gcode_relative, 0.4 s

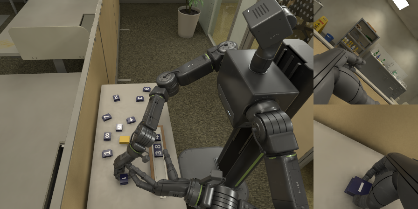R 571 206 15, -2 38 -92, 100 6 0, 17, tips 13 18 105, 13 59 106, 6 37 57, -8 33 52, -17 33 47. L 478 312 338, 45 -89 3, -89 -45 -5, 81, tips 13 10 103, 18 -89 104, 3 -89 105, -11 -90 102, -24 -88 86. Base. Camera 510 568 829, -11 -68 -73, -99 11 4

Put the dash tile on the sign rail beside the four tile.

T1 G91 G1 X-29.7 Y-47.1 Z30.3 A-0.1 B0.0 C16.5 S2.0
T1 M100 (little) -0.4 1.0 -1.6
